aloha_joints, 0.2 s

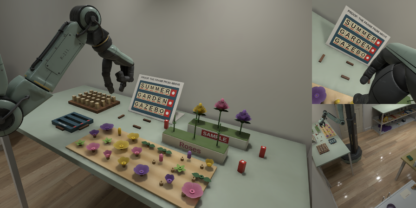R joints -30 -6 143 0 -104 -2, 385 200 207, -4 -5 -100, 84 53 -6, 13, tips 20 32 148, 21 75 150, 8 52 89, -13 49 79. Torso joints 693. Camera 351 -544 445, 22 90 -38, 97 -23 3
[-0.531, -0.102, 2.499, 0.000, -1.809, -0.040, 0.11, 0.020, 0.032, 0.148, 0.021, 0.075, 0.150, 0.008, 0.052, 0.089, -0.013, 0.049, 0.079, 0.693]

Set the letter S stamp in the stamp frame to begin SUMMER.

[-0.706, -0.129, 2.483, -0.013, -1.759, 0.004, 0.10, 0.020, 0.034, 0.149, 0.020, 0.076, 0.150, 0.008, 0.052, 0.090, -0.013, 0.049, 0.080, 0.693]
